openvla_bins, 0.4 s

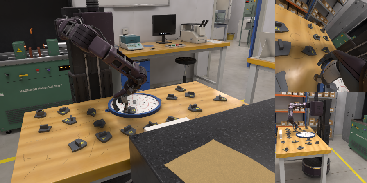R -78 87 967, 4 93 36, -90 -13 42, 25, tips 13 20 104, 20 58 105, 5 58 105, -8 34 55, -18 33 50. Base. Camera 497, -3 -93 -36

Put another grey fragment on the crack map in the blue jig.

94 152 70 131 183 150 79 128 128 128 128 128 128 128 128 128 128 128 128 128 128 128 128 128 128
